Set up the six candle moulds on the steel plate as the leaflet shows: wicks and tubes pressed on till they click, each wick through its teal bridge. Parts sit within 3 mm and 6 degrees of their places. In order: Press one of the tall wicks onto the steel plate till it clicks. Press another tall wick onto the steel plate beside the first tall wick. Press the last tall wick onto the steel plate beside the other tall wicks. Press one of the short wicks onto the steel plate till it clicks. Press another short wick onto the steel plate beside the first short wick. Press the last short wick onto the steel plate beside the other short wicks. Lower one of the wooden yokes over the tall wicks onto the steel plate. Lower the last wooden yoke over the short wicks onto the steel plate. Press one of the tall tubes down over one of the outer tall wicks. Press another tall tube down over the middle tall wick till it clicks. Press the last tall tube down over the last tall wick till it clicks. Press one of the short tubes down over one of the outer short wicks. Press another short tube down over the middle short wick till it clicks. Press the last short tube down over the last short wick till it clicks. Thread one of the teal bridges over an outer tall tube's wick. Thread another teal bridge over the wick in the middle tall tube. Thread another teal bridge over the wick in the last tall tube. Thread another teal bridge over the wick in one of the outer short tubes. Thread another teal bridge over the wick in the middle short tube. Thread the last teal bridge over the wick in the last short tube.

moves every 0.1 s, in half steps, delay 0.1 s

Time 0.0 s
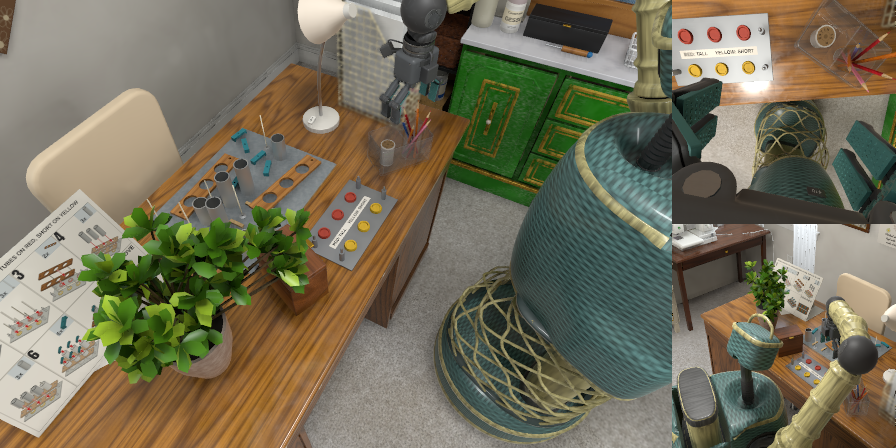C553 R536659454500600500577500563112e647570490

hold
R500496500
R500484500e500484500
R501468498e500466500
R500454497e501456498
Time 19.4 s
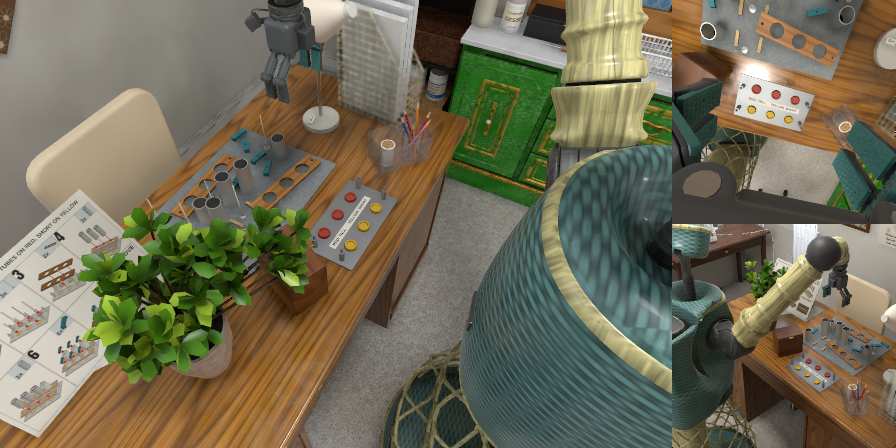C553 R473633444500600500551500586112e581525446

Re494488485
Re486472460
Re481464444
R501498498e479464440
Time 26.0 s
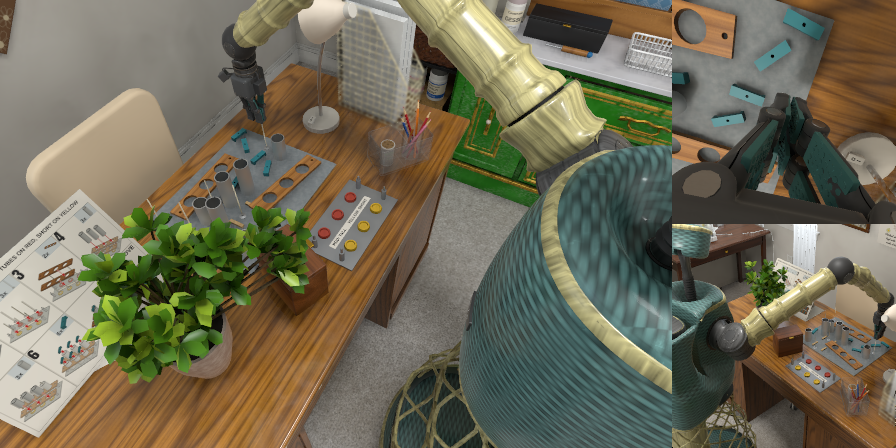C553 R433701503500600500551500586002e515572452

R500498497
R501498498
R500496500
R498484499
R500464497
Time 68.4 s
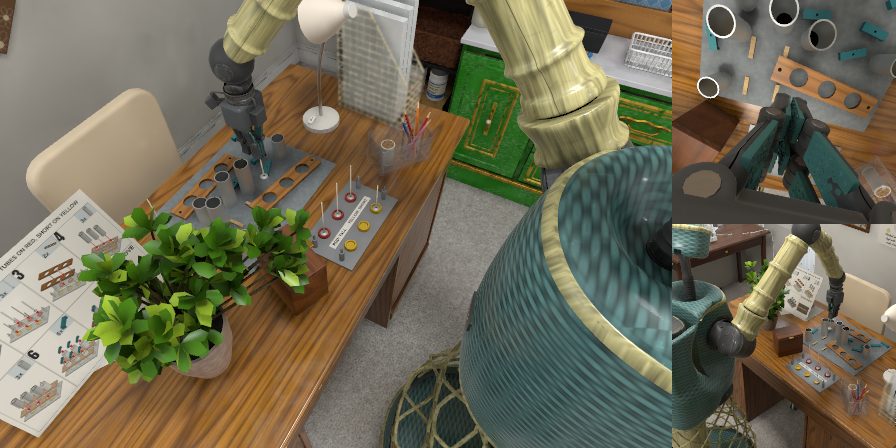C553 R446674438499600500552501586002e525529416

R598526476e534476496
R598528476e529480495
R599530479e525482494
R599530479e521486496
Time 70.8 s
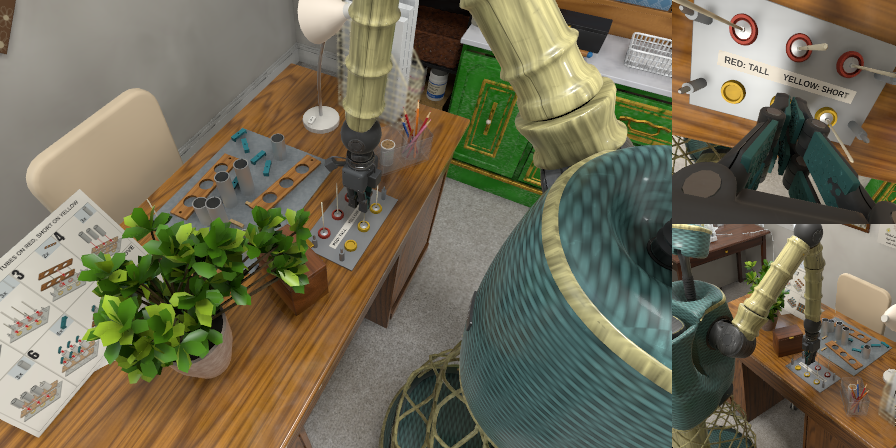C553 R506709424500600500552500586002e522532417

R498512499
R500516500
R498518499
R498520499
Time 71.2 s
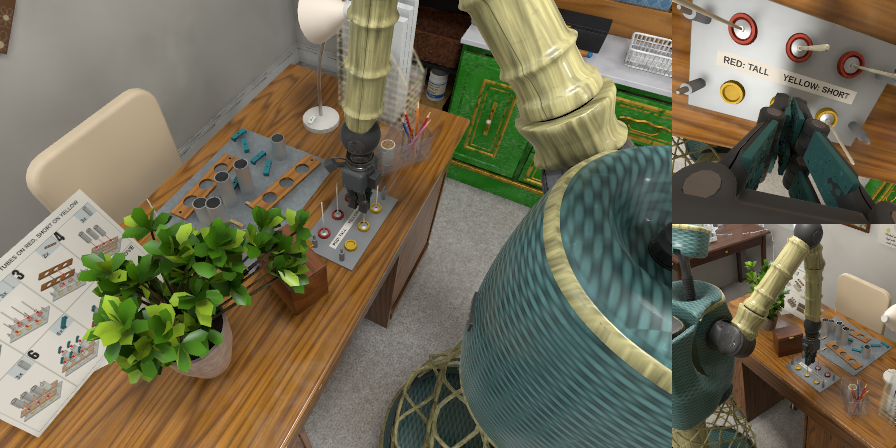C553 R506709424500600500552500586002e521533418

R500522500
R500520500
R500512500
R498504499
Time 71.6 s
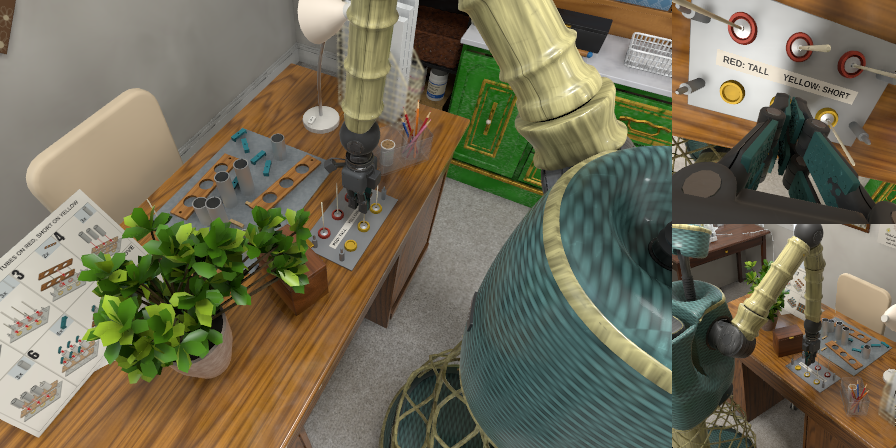C553 R506710424501600500552500586002e521533418

R498498499
R498494499
hold
hold
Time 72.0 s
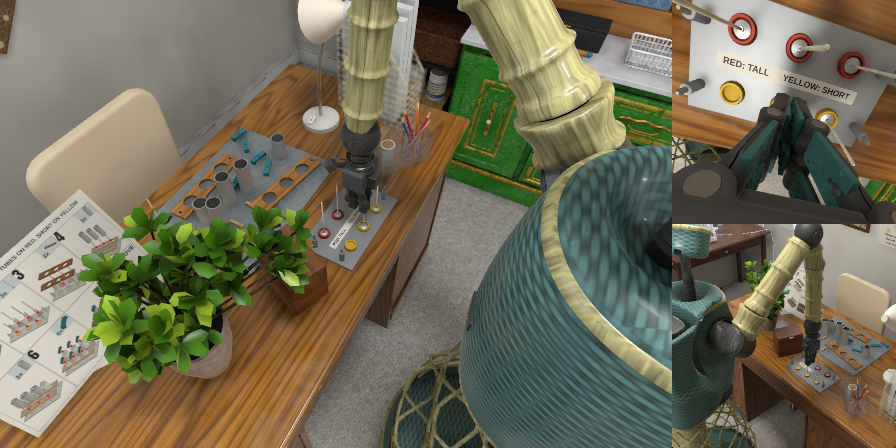C553 R506710424500600500552500586002e521533417

R498494499500500500514
R500494500
hold
hold
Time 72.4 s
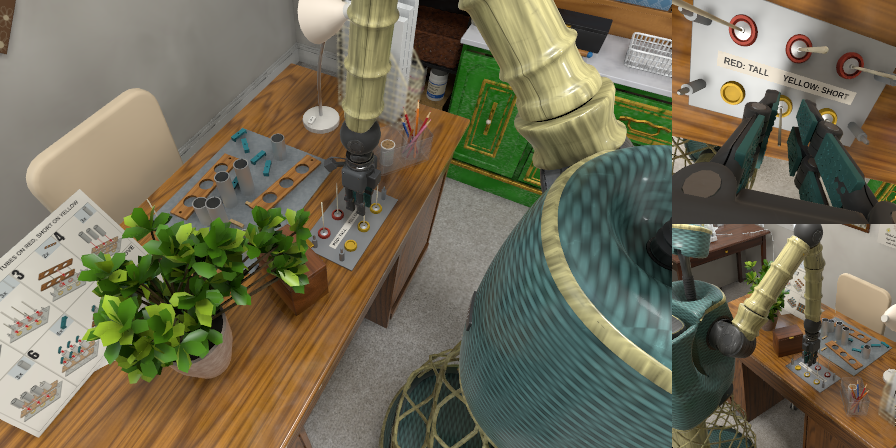C553 R506709424500600500551500586020e521532417

R500492500
R501476498
R494452498
R483428499
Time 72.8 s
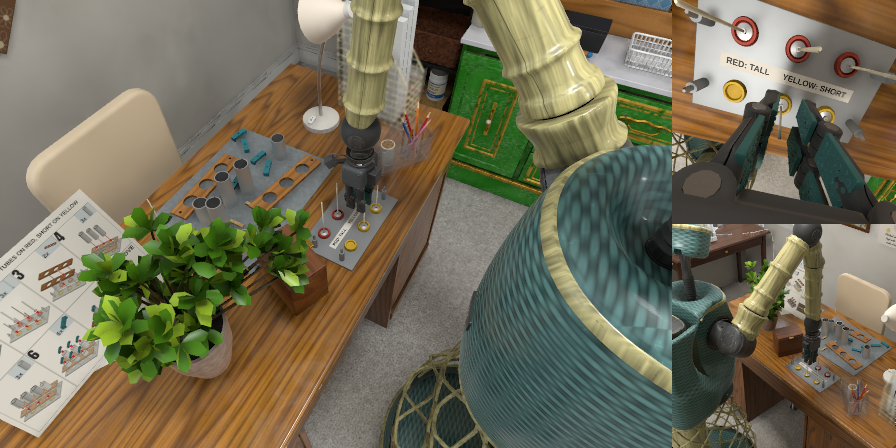C553 R506707424500600500552500586020e524530417

R458424502
R428438504e538470487
R404458505e509492495
R395476506e484508498
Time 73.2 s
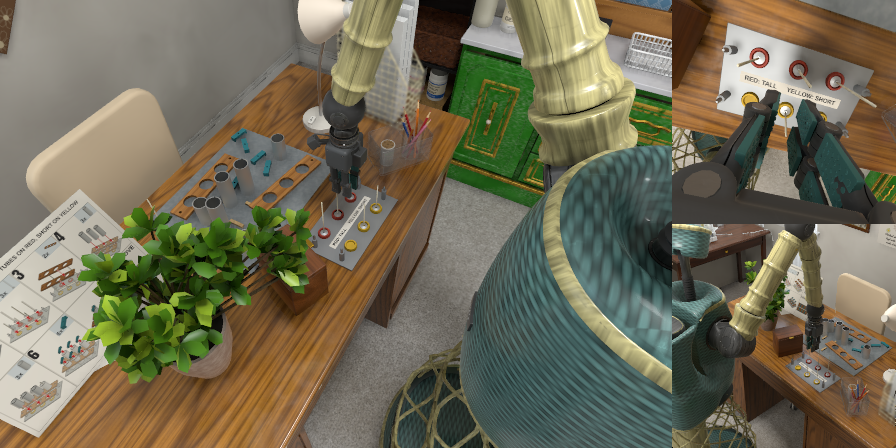C553 R495691425500600500551500586020e535521412

R395486506e467518499
R394494505e459526500
R394500505500500503508e455532502
R394506505e452536503
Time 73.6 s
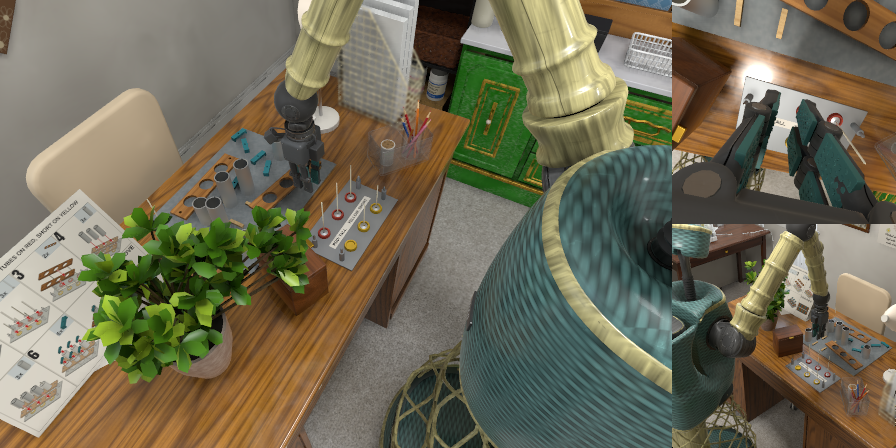C553 R472688426501600500552500586020e529524412

R392508504e448538502
R392508504e446542500
R393510507e446546500
R393510507e446548500
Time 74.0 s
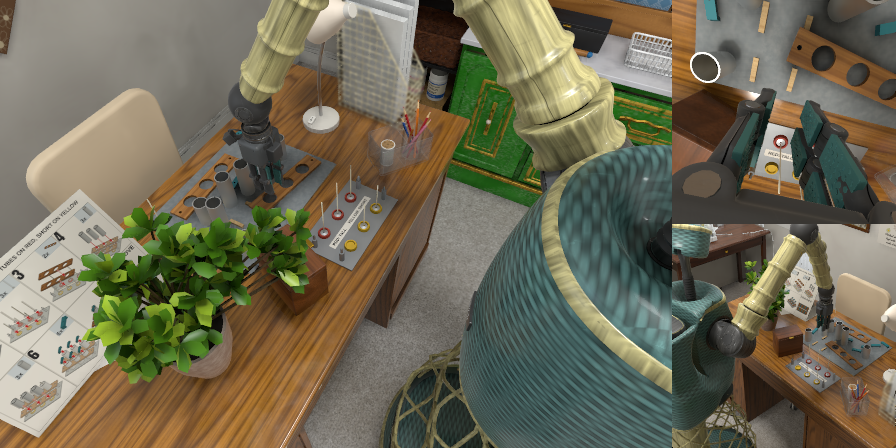C553 R448689427500600500552500586028e517533412

R394510505e447550499
R395510503e447554499
R394510505e447558496
R395510506e447560496
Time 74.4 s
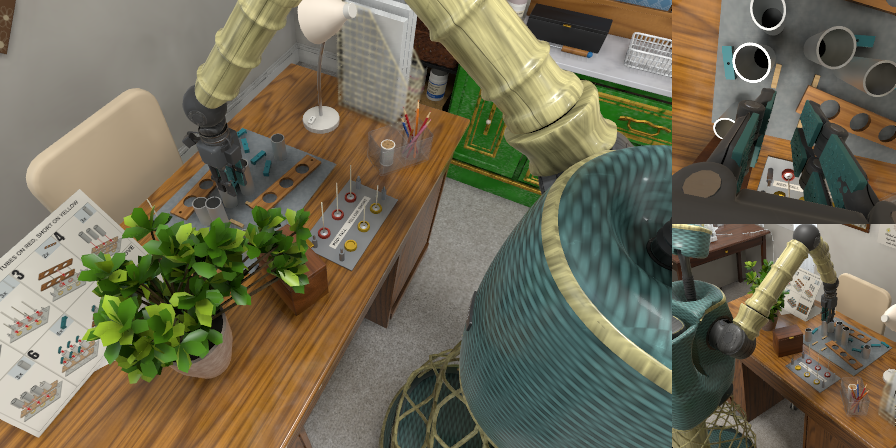C553 R425692428500600500552500586028e505544412

R395512506e447564496
R394512508502500501500e447570496
R394512508
R395512506
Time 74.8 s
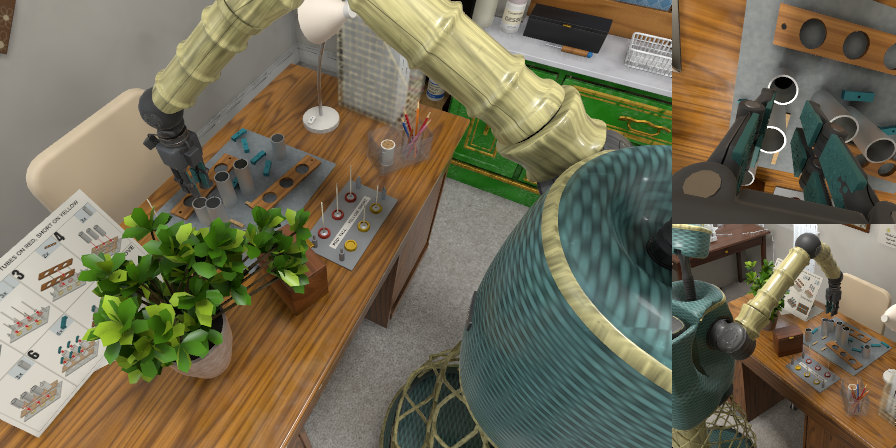C553 R401694430501600500552500586028e494559411

R395514506
R394514505
R397516505
R407516505
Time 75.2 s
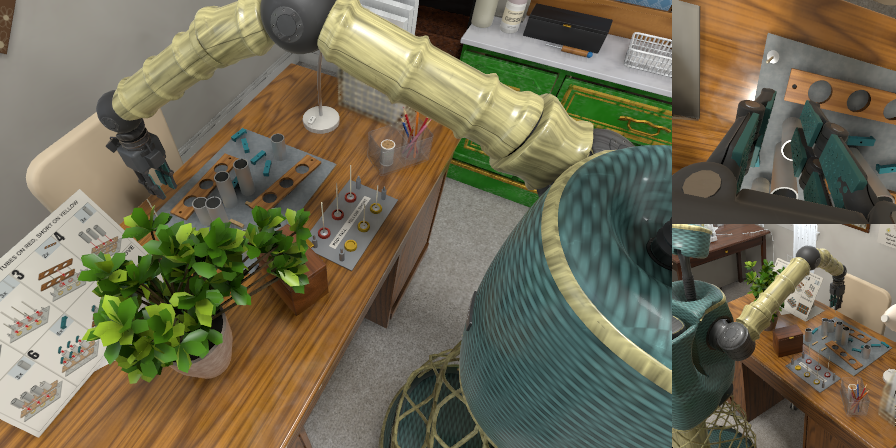C553 R378697431501600500552500586028e482578409

R428516504
R450514501
R473510502
R490504500
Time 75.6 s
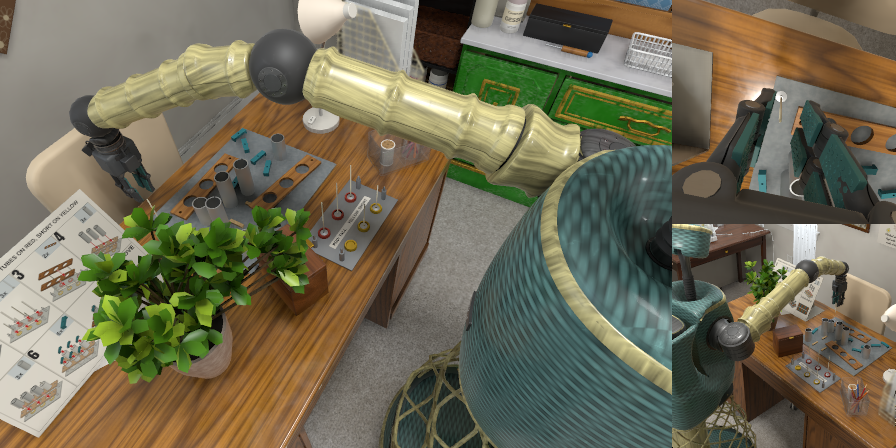C553 R364700432501600500552500586028e474599406

hold
hold
hold
R502508501
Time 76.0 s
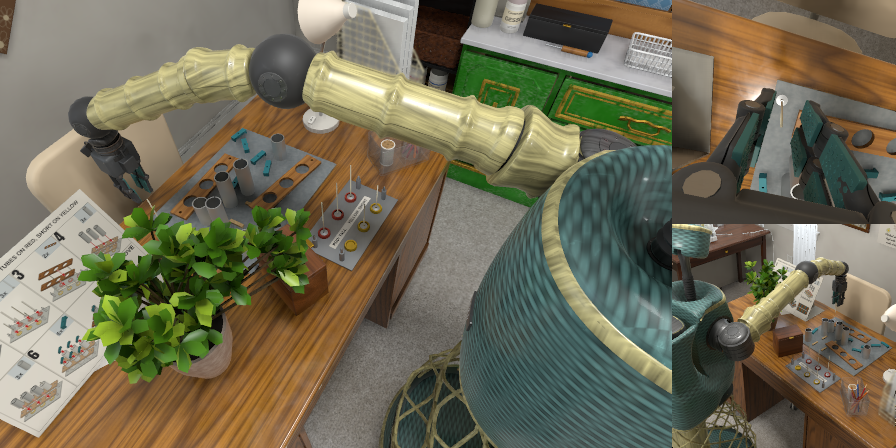C553 R364700432500600500552500586028e474601406

R503518500
R504532501
R504540501
R502536501
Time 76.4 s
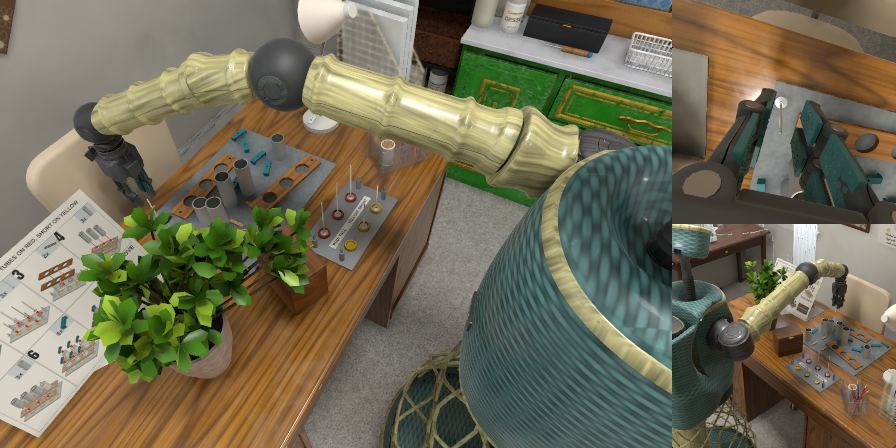C553 R365705432500600500552500586028e474603406

R500522500
hold
R501502498
hold
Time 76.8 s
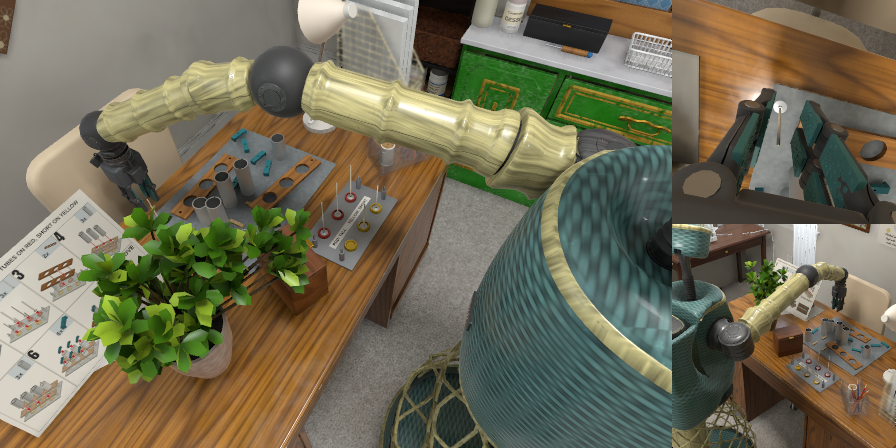C553 R365710432500600500552500586028e473606406

R500502500500500500472
hold
hold
R500498497
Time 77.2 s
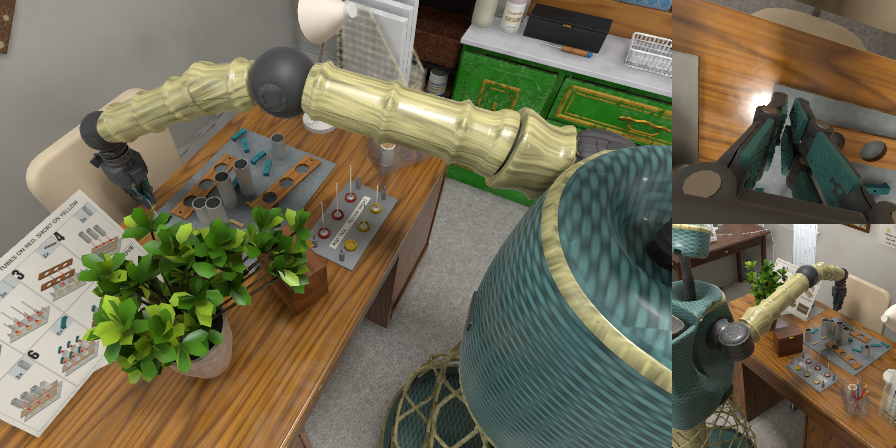C553 R365710432500600500552500586002e473607406

hold
hold
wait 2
R501482498
R502460497
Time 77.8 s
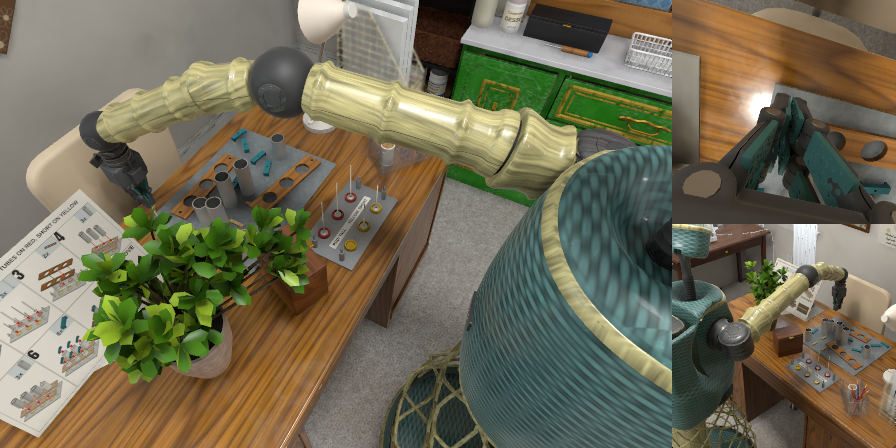C553 R365710432500600500552500586002e473607406

R512428497
R529410495
R552408490
R572418486
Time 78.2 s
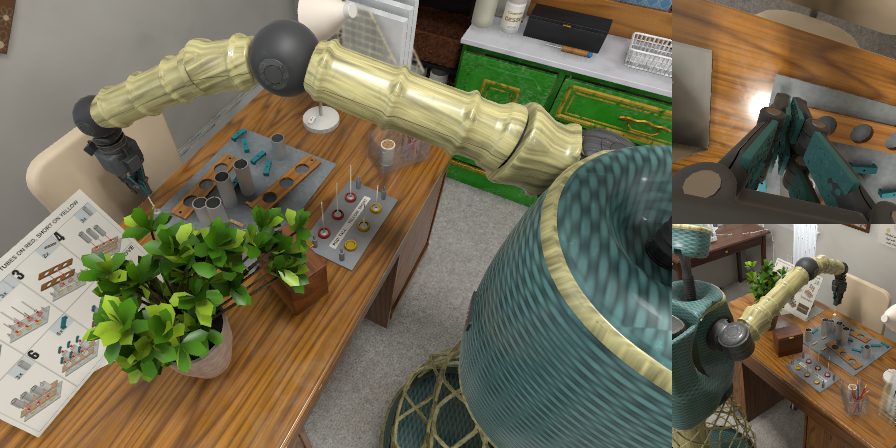C553 R366699432499600500552500586002e476592406

R588432486
R599446484e562382509
R603462483
R608472483
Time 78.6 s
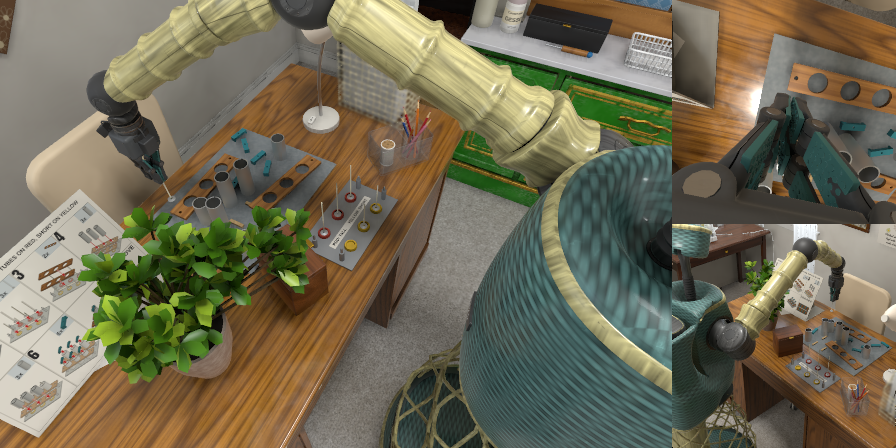C553 R386682428499600501552500586002e488564406

R612480482
R610484480
R610490480
R612496482
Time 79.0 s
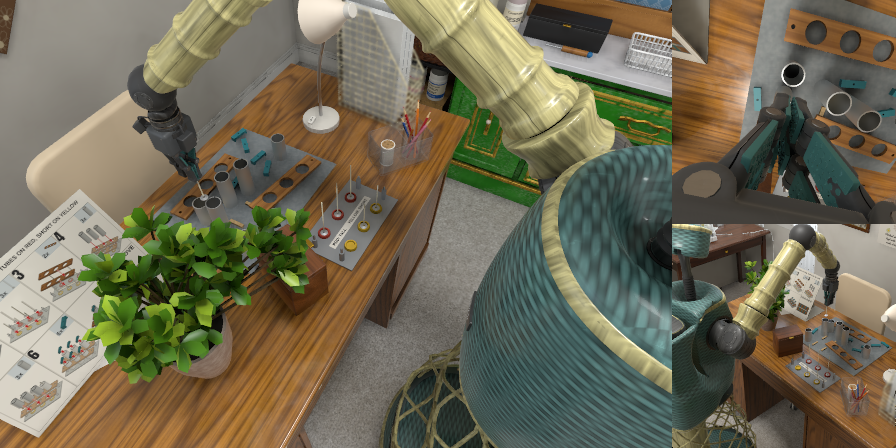C553 R406677425499600501552500586002e502545406

R610500480
R613502480e557450502
R612504482
R612506482
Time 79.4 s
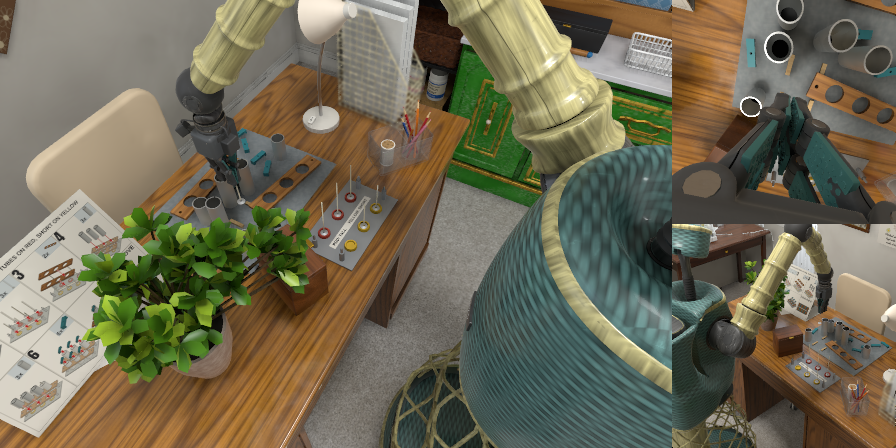C553 R433677420499600501552500586002e515532405

R609508479
R607512478
R609516479
R609518482
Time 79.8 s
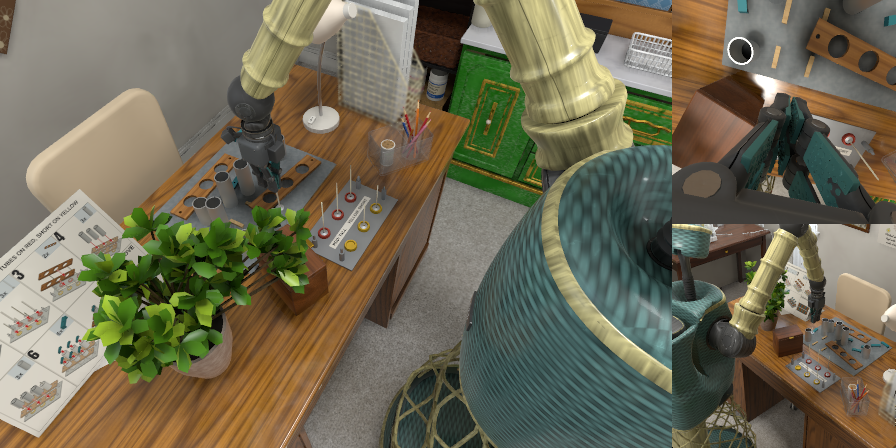C553 R457679416499600501552500586002e526523403

R609524482
R605530481
R599544482
R591556483
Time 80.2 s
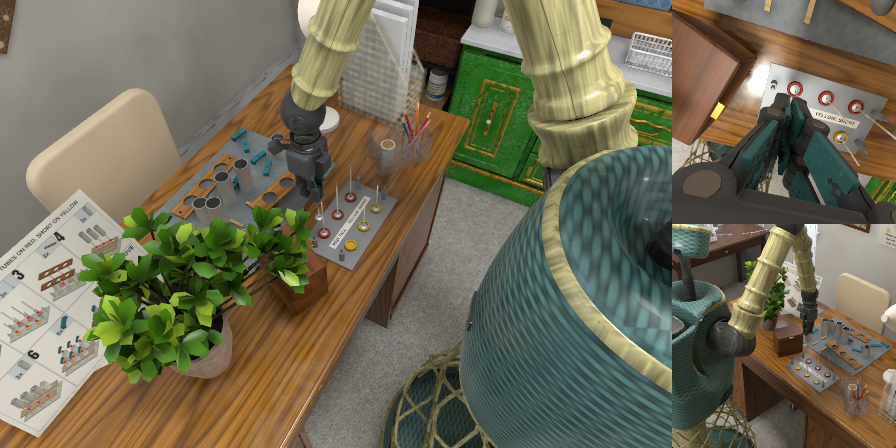C553 R478683412499600500552500586002e532518401

R568568488
R545574492
R521560496
R507540498
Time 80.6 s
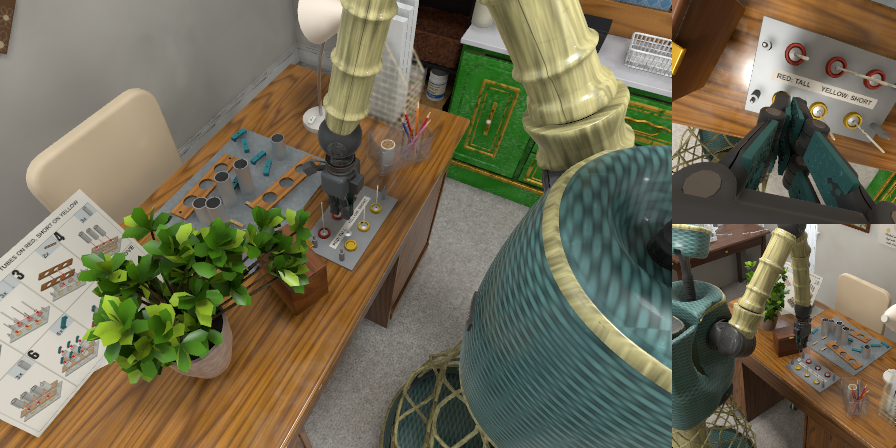C553 R496698409500600500552500586002e523524402

R501518498
R501504498
hold
hold
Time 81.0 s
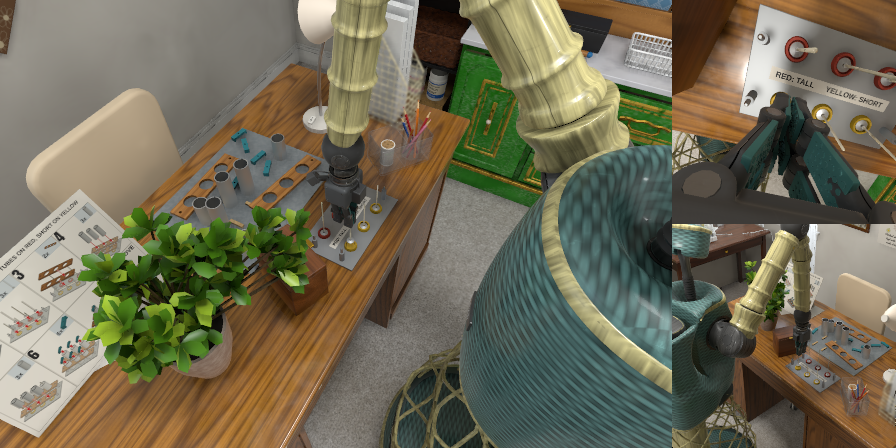C553 R497704409500600500552500586002e518528402

R500508497
R500514497
R500518497
R500516500
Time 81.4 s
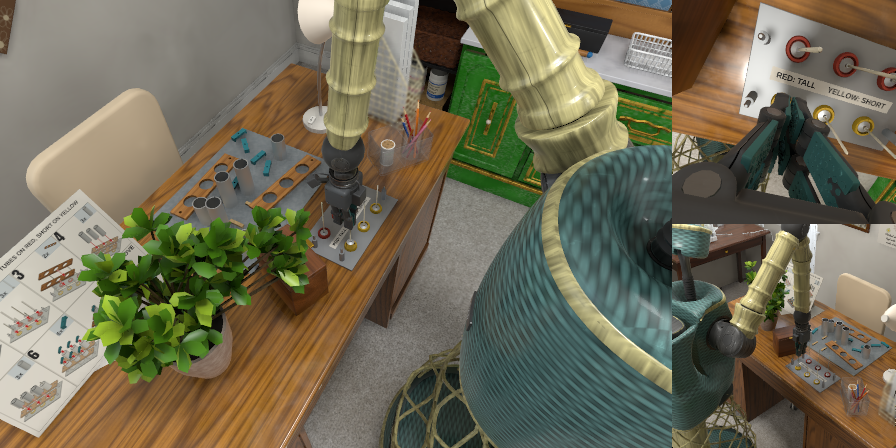C553 R497706409500600500552500586002e517530402

R502514501
R502510501
R500510500
R498512499
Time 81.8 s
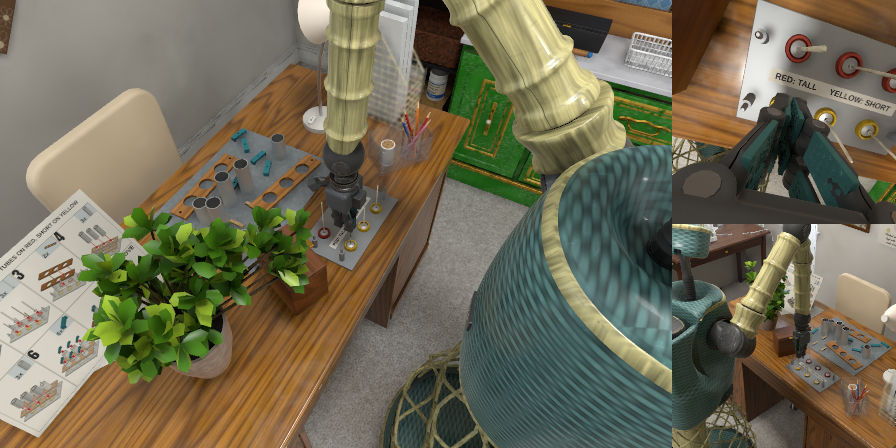C553 R497709409500600500552500586002e514532403

R500512497
R501514498
R498518499
R498520499
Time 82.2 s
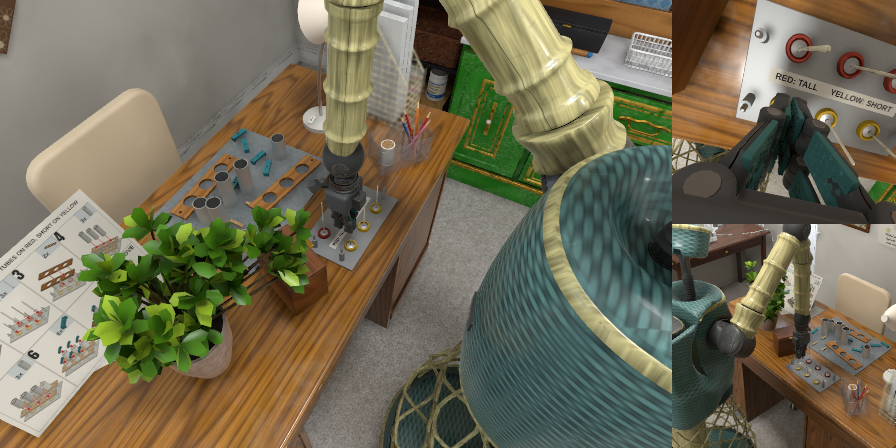C553 R497710409500600500552499586002e512533403

hold
R500518500
R500512500
R500504500
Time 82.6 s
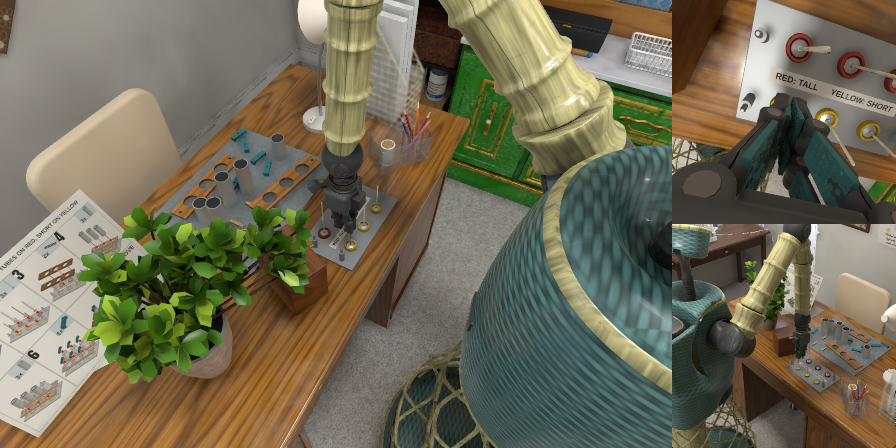C553 R497710409501600500552499586002e513533404

R498498499
R498494499
hold
hold
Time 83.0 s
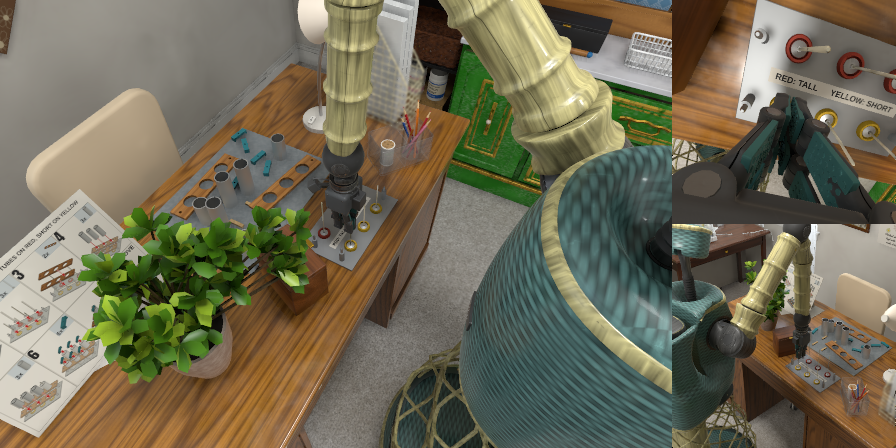C553 R497710409500600501552499586002e513533403

R500494500500502500514
hold
hold
hold
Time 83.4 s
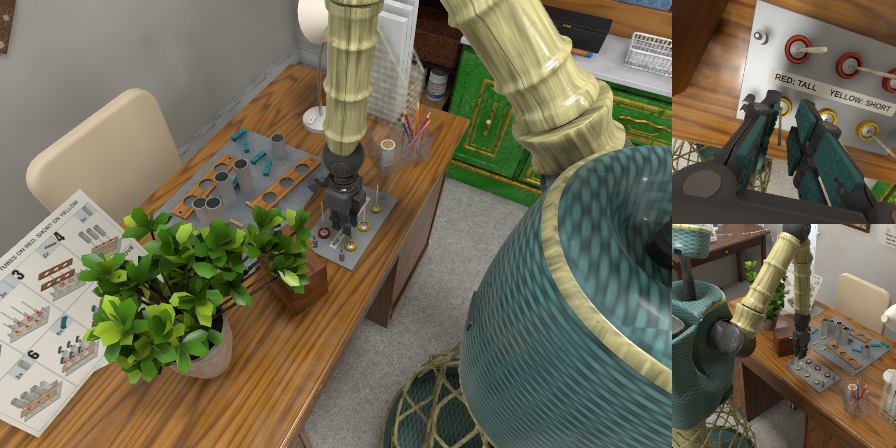C553 R497709409500600501552499585018e513533403

R501494498
R501478498
R499452502500498500500
R494426508500494500500
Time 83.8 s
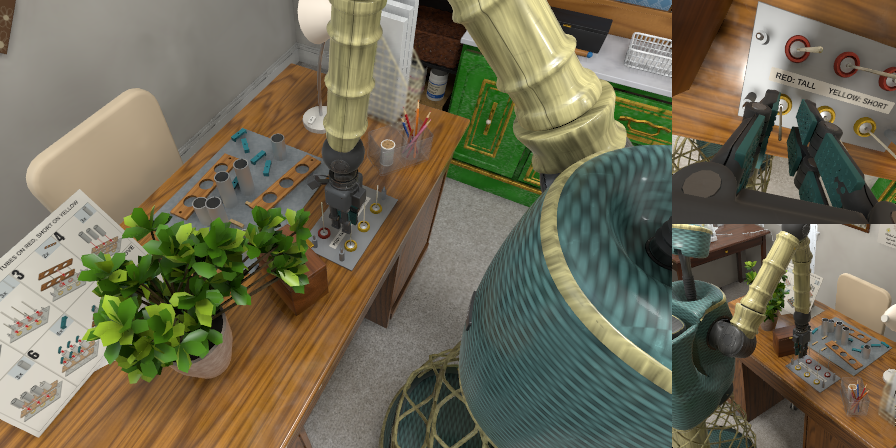C553 R497706409500600501552499585020e515531402

R485422519500486500500
R471440533498476499500
R462464544498470499500e547490553
R460484547500466500500e528506558
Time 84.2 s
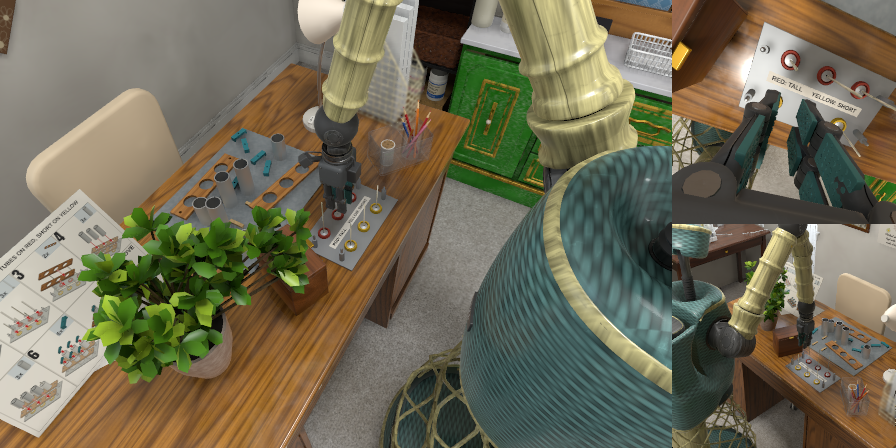C553 R492691414500600500540500592020e531520404

R464498545500466500540e512516556
R465506544500466500540
R466510542500466500540
R468512541500466500526
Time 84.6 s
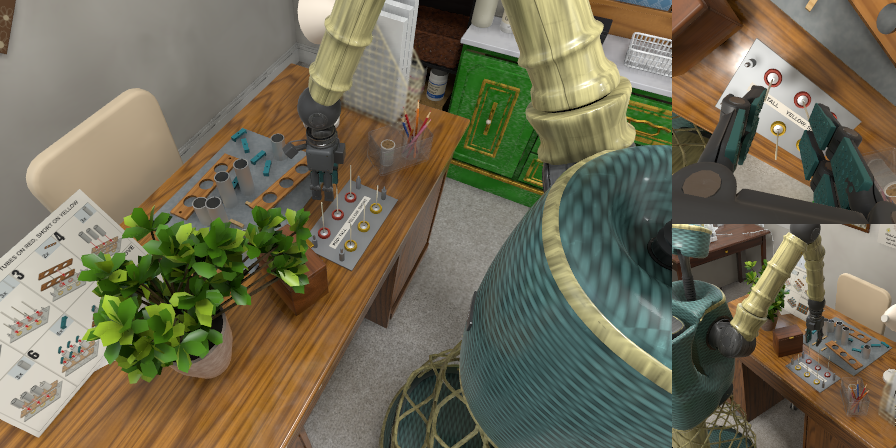C553 R485691424500600500515500599060e535523418

R468514541502464501500
R467516538502464501500
R467516538500466500500
R469518539500466500500
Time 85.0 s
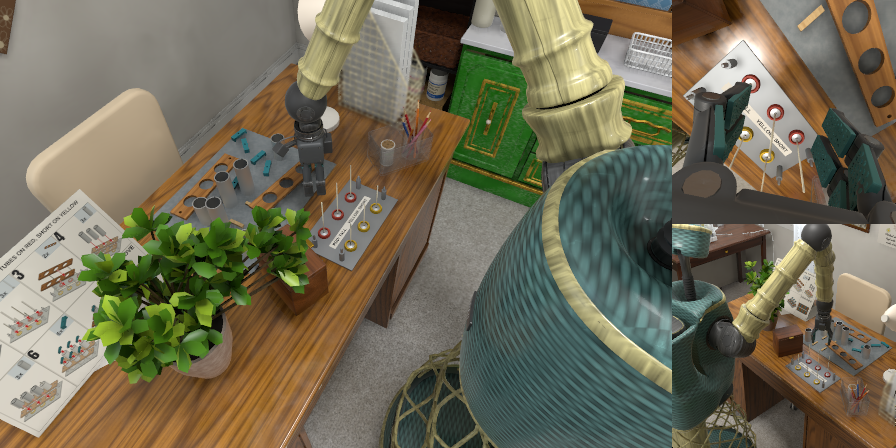C553 R478693432500600500491500600072e535530429

R467518538502464501500
R469518536502466501500
R466518537500466500500
R466520539500466500500
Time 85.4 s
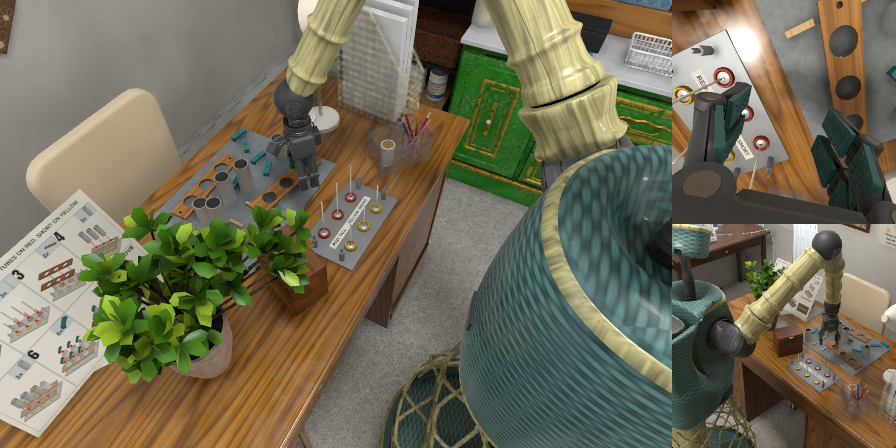C553 R470698441500600500463500593072e535538439

R466524542499466502500
R466526542500466503500
R466530542502466501500
R464534543502466501500
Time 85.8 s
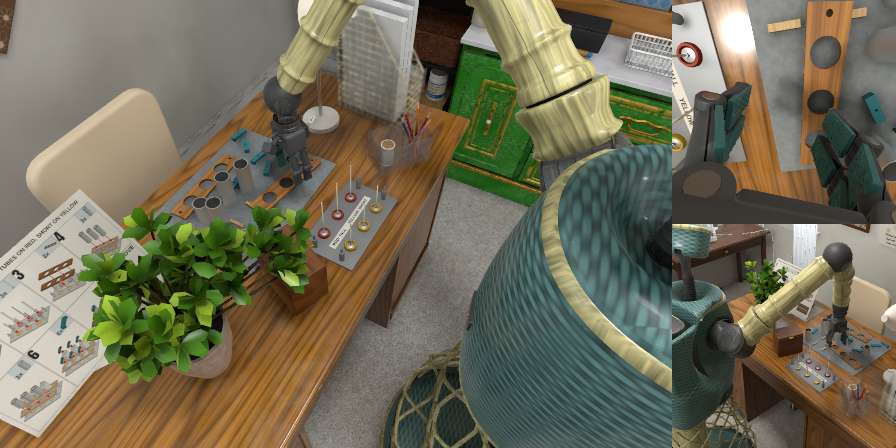C553 R463703451500600500440500580072e535548450

R465542544500468500500
R468552541500472500500e488566541
R475550531502480501500
R488538516500490503500
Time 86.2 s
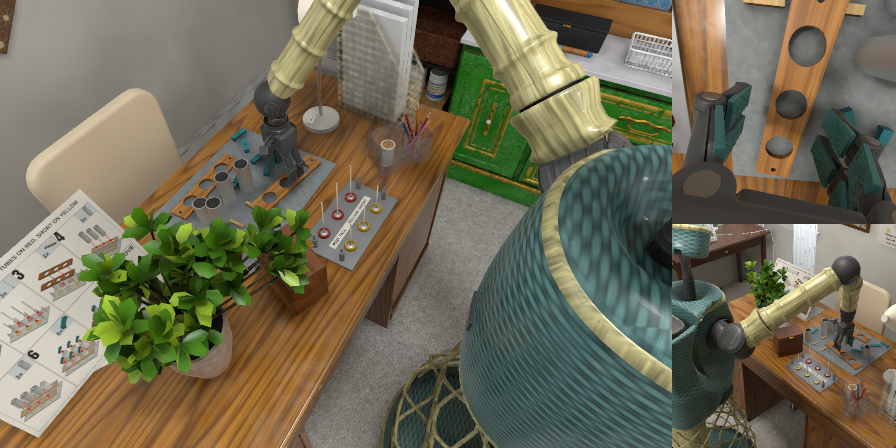C553 R455713460501600500423501564072e532561459

R496520502500496503500
R500506497
hold
R498500499
